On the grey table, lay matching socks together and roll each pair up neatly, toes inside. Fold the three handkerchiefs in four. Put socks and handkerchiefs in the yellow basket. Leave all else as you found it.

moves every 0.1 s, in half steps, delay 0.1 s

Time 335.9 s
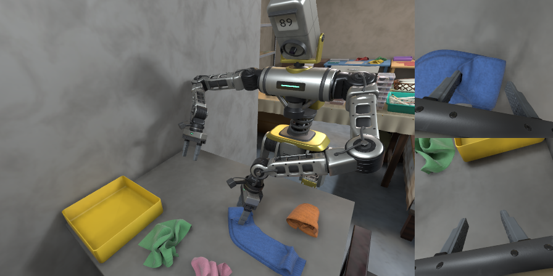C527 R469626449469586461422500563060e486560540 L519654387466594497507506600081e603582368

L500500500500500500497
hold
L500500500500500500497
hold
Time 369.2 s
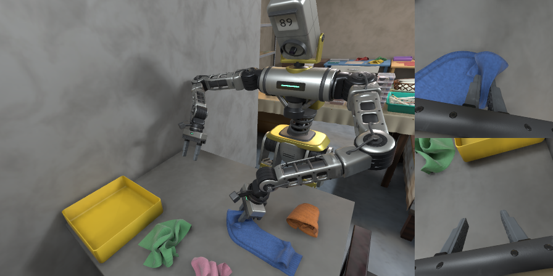C527 R469626449469586461422500563060e486560540 L518649378464591519493477597013e606577364

L501498494524486502500
L501498494524486502500
L501500492524486504500
L501500492523486506500
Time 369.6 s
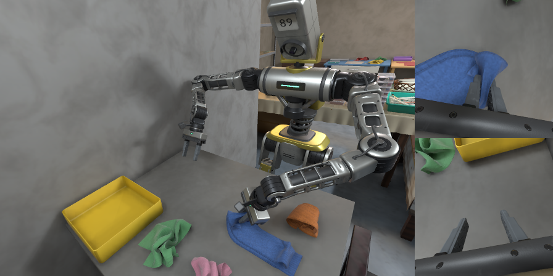C527 R469626449469586461422500563060e486560540 L518648377459586531483460590013e609580365

L501502494522486506500
L501502492522486506500
L501506492523486506500
L501508492523486508500
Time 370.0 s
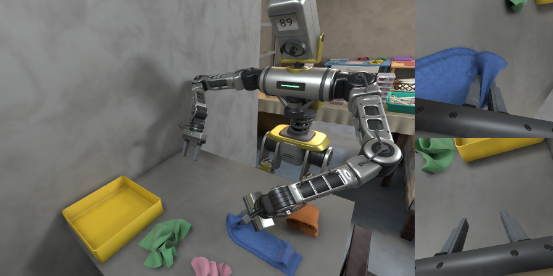C527 R469626449469586461422500563060e486560540 L518648375452578540476445580013e612584366

L501508494521488508500
L501506494516490506500
L500502496510494503500
hold
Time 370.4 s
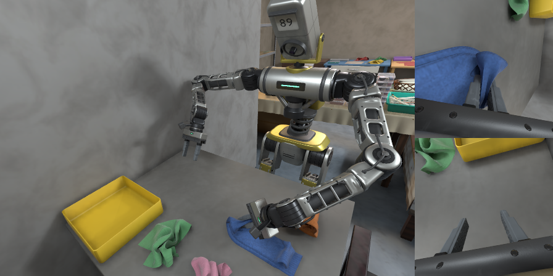C527 R469626449469586461422500563060e486560540 L518650374445569546473433569013e614589368

L500500500
hold
hold
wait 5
L503500494
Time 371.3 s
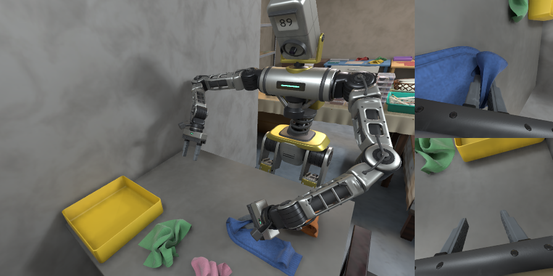C527 R469626449469586461422500563060e486560540 L518650374444568547473431567013e615590368

L503498488
L505496486
L505496488
L505498492
